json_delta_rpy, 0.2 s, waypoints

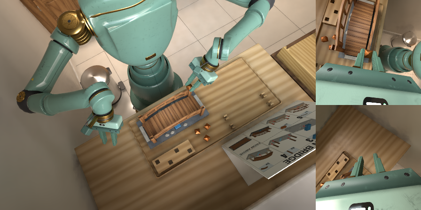R 498 -320 206, 45 -33 -83, -60 -80 -1, 30. L 427 72 147, 4 -57 -82, -100 -6 -1, 22. Base. Camera 715 -136 923, -34 6 -94, 45 89 -11

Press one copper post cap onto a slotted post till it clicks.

{"right": {"position": {"x": 0.1, "y": -0.1, "z": -0.2}}, "left": {"position": {"x": -0.7, "y": 0.4, "z": -6.6}, "grip": 0.00}}
